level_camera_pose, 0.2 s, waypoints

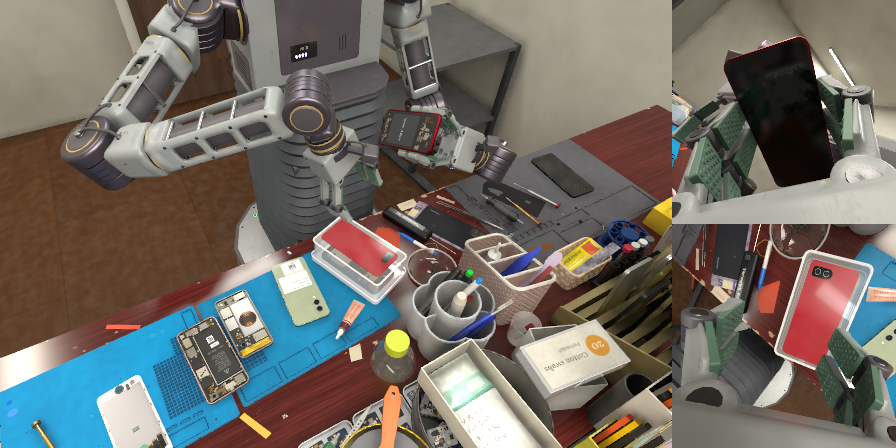R 42 569 590, 35 93 11, -61 32 -73, 82. L 159 480 663, -82 -51 -27, 27 -75 60, 71. Camera 1505, 1 74 67, 100 -1 0
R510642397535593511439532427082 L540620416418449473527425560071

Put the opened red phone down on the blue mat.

R509635402549585517445545430082 L540620416418449473527425560062
